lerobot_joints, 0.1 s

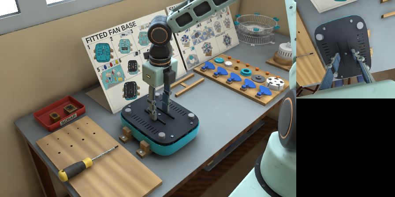R joints 58 55 63 112 -62 56 40, 475 -88 876, 0 0 -100, -5 -100 0, 45. Torso joints 371. Base. Camera -25 461 1469, 57 -57 -59, -71 -70 -1
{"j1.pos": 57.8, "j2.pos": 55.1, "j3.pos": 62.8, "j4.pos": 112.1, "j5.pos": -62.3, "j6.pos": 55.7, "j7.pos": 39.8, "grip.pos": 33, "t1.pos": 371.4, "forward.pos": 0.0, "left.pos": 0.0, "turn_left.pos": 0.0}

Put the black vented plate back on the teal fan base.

{"j1.pos": 57.6, "j2.pos": 55.1, "j3.pos": 62.7, "j4.pos": 111.9, "j5.pos": -62.2, "j6.pos": 55.8, "j7.pos": 39.8, "grip.pos": 26, "t1.pos": 371.4, "forward.pos": 0.0, "left.pos": 0.1, "turn_left.pos": 0.0}
